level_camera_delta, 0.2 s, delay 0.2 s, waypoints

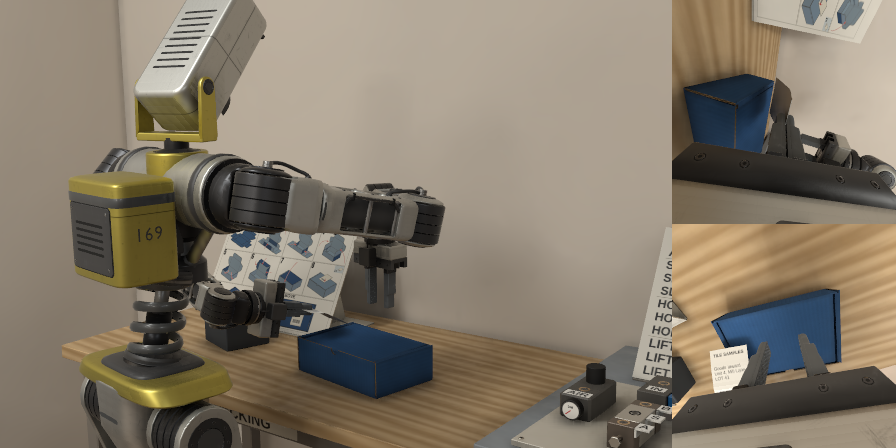R 80 462 1774, 0 100 0, 65 0 -76, 40. L -76 485 1795, 77 21 60, 16 -98 13, 0. Base. Camera 617, 0 17 99, 100 2 0

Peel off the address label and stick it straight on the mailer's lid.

R500500499500500499500 L580510450499504500500 B500500500
